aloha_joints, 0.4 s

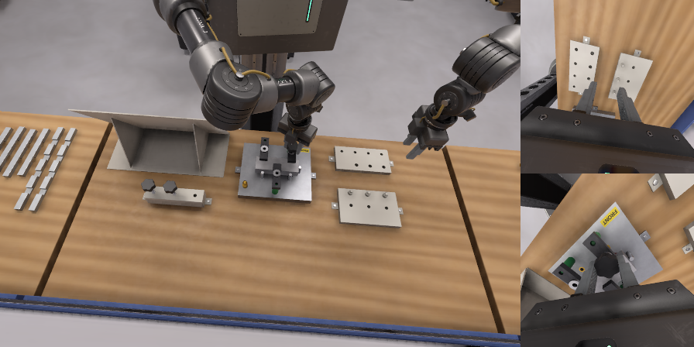R joints 85 -14 -111 107 -72 -11 70, 318 51 111, 0 0 -100, 63 78 0, 36. L joints 108 54 -118 123 -73 2 56, 430 359 226, 0 0 -100, 98 -19 0, 38. Torso joints 879. Base. Camera 811 -139 857, -47 8 -88, 11 99 3
[1.886, 0.939, -2.055, 2.141, -1.282, 0.036, 0.975, 0.34, 1.477, -0.244, -1.940, 1.872, -1.263, -0.188, 1.215, 0.32, 0.879, 0.000, 0.000, 0.000]

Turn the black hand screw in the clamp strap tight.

[1.887, 0.942, -2.055, 2.141, -1.282, 0.037, 0.972, 0.34, 1.484, -0.254, -1.949, 1.872, -1.252, -0.185, 2.214, 0.23, 0.879, 0.000, 0.000, 0.001]
